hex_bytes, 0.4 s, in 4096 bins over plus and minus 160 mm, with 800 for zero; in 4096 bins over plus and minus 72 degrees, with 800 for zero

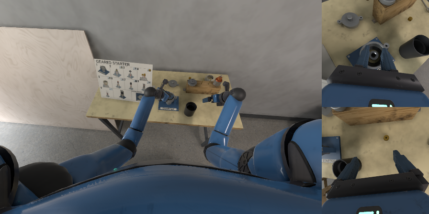R 352 680 457, -19 88 43, 98 16 10, 94. L 64 681 507, 55 70 47, 65 0 -76, 33. Base. Camera 790, 0 86 51, 100 0 0

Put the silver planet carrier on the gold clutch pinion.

AAD5F27B187082063F0006A696D59D7D481682581D800800800
